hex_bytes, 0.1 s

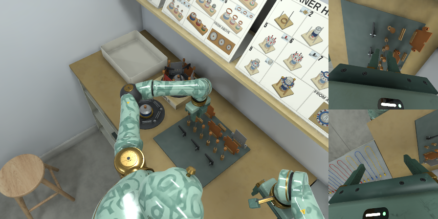R 313 846 225, 0 100 0, -45 0 90, 110. L 137 1010 693, 0 100 0, 80 0 60, 23. Base. Camera 1169, -1 81 59, 100 1 0

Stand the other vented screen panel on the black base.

8008008008008008000007158AD7F3800800800CB1800800800
